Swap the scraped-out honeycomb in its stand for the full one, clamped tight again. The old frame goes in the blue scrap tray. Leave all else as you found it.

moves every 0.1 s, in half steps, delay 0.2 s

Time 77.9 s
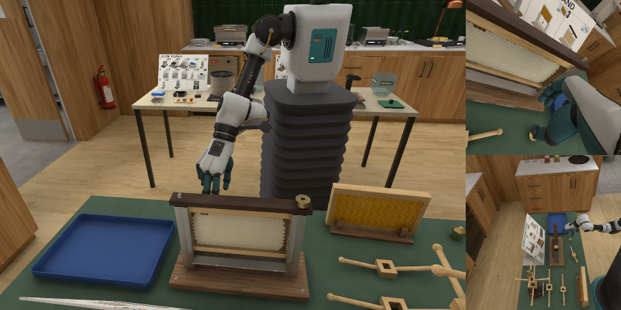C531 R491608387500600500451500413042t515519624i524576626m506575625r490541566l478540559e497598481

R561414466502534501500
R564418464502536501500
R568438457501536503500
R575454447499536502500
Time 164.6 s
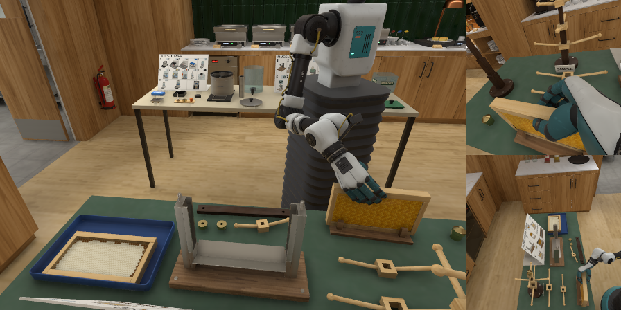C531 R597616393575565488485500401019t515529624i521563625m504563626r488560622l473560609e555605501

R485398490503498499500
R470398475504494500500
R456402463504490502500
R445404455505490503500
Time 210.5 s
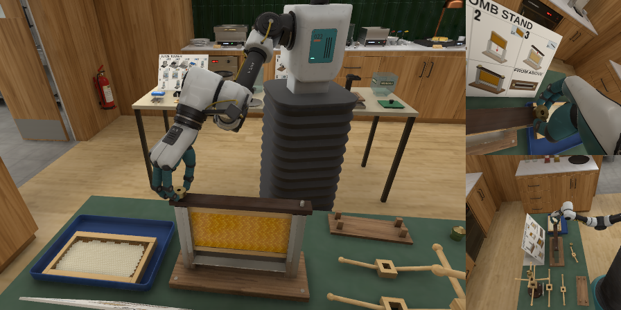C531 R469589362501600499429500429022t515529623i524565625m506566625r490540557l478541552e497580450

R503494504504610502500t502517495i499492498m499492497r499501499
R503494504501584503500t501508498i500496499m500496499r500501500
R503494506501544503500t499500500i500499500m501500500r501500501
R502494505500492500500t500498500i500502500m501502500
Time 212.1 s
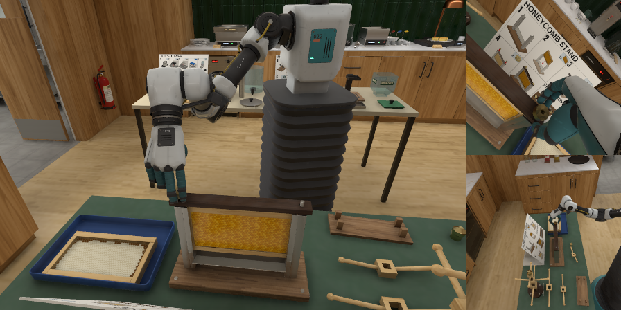C531 R469589362499600501519501402032t515523624i524570625m507570625r490540566l478539559e481574456

R504494502499424497500t500498500i499500500m500499499
R505494503499458497500t500506498i499497499m500495498r500501498l501500499
R503496504498502499500t501516495i499493498m499492497r500500497l501500497
R500496504500548500500t501521493i499491497m499491497
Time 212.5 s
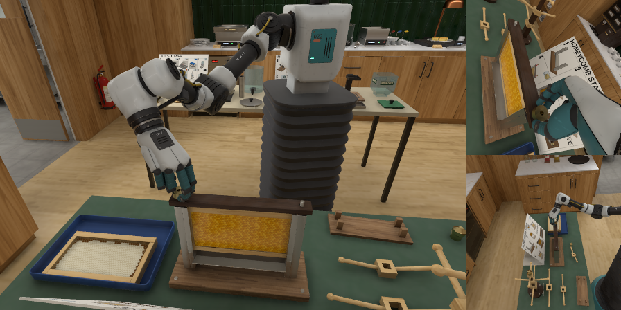C531 R469589362500600500571501430026t515526625i524566625m506567625r490540566l478539559e481563447

R502496505500580500500r500500497l501500497
R503496504500594500500t502521493i498489497m500489496r500500497
R504496502499600502500t502520494m500488496l501501498
R504496502499604502500r500500497l500500498
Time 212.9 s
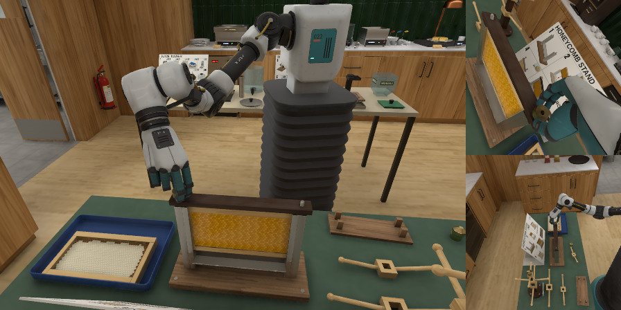C531 R469589362500600501540501409021t514529623i524565625m506566625r490540562l479539556e479567453

R504496502500610500500
R501496503500614500500r500501497l500500498
R501496503500618500500
R503496504502616501500
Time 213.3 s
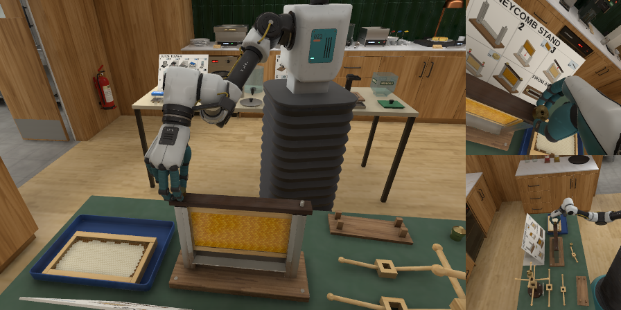C531 R469589362501600500466500406021t514529624i524565625m506566625r490540559l479539554e486578455

R503496504502618501500r500501498l500501499
R503496504504614502500
R503496504504608502500
R503496504502588501500m500489496r500502499l500501499
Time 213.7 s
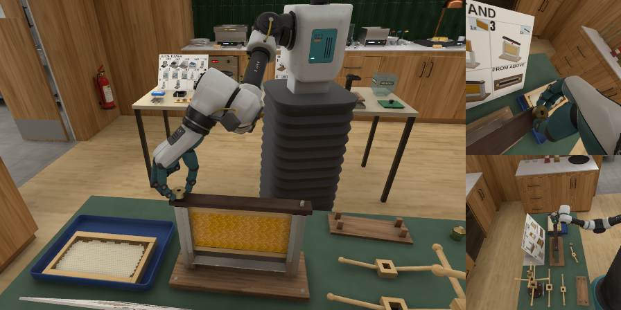C531 R469589361501600499407500463021t515529624i524565625m506566625r490541557l478540552e506578443

R503494506502546501500
R503494506500514500500
R503496506500502500500
hold
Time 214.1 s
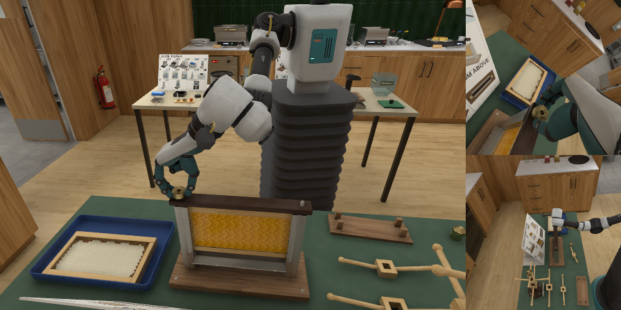C531 R469589361500600500401500512021t515529624i524565625m506566625r490543556l478541551e514567433

hold
R503496504500500500500
hold
hold
hold
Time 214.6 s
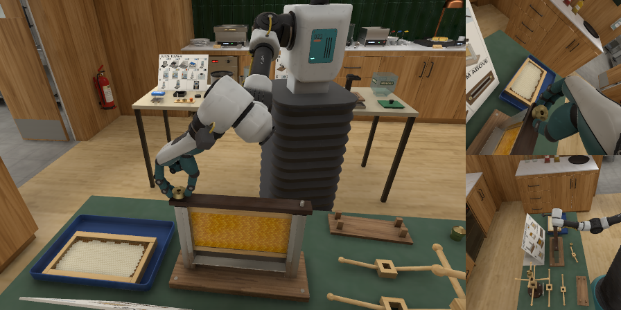C531 R469589361499600499401499513021t515529624i524565625m506566625r490543556l478541551e514567433

R503496504500500500500
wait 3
Rt501516495i499491497m500492497
R502496505501492498500t500505499i500497499m500497499
R502496505502460496500t500499500i500501500m500501500
R503496504501422498500t500497500i499503500m500503500
R503496504500398500500t499495500i499505500m500505500
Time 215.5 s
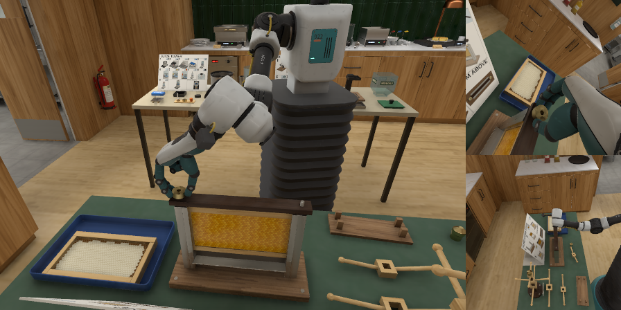C531 R469589361499600499401499512022t515528624i524565625m506566625r490543556l478541551e514567433

R502496505500386500500t499492500i500508500m500508500r500498504l500500503
R501496503500384500500t499494500m500505500l500499503
R502496501500384500500t500497500i500503500r500498507l501498506
R502496501498382499500l500499503
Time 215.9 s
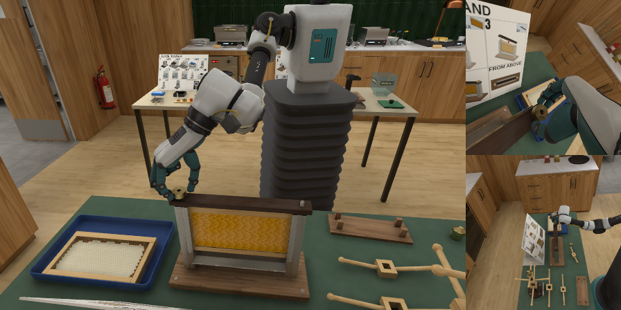C531 R469589362500600500409500458031t515524624i523570625m506570625r490543556l478541551e505578444

R504494502499384497500t500503500i500498500m500497500r500499506l501499505
R503494504499386497500t500505500i500495500m500495500
R501494503499394497500t500501500i500499500m500499500
R502494501499398497500t500506499i500497499m500497499r500501500
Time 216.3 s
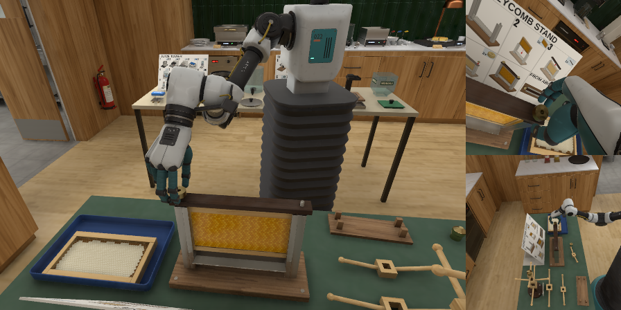C531 R469589362499600501481501402038t515520624i524574625m506573625r490540564l478540557e486577455

R502494501499402497500t500508500i500495500m500495500
R502494501499408497500t500509500i500490500m500495500
R502494501498440499500t500502500i500494500m500501500
R504494502498478499500t500502499i500499499m500498499
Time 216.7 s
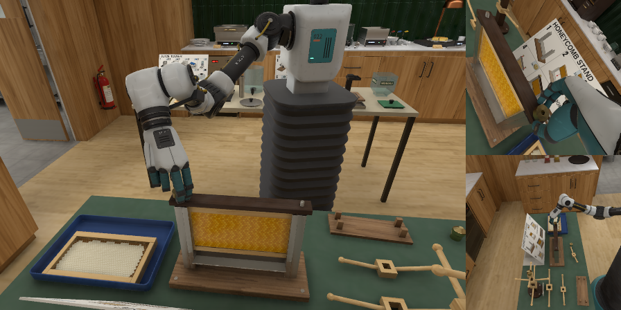C531 R469589362499600501552501415028t515527624i524570625m506569625r490541566l479539559e479567452

R503496504500528500500t500512497i499497499m500494498r500500498l500500498
R501496503500568500500t501518495i499495498m500491497r499500497
R503496504500590500500t501514496i499496499m500494498l501500497
R503496504498596499500t502515496i499495499m500493498r500500497
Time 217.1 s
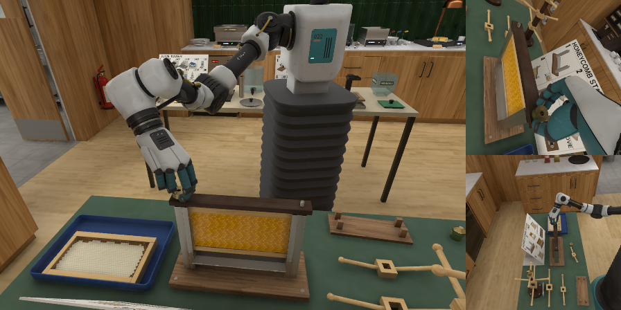C531 R469589362500600501567501426024t515527624i524566625m506567625r491541565l479539559e480563448

R504496502497602501500t502516495i499493498m499491497r500500497l501501498
R504496502500608500500t502518494i499492497m499490496l500500498
R504496502500614500500t502520493i499491497m499489496r500500497l500500498
R502496501502616501500m500489496l500500498
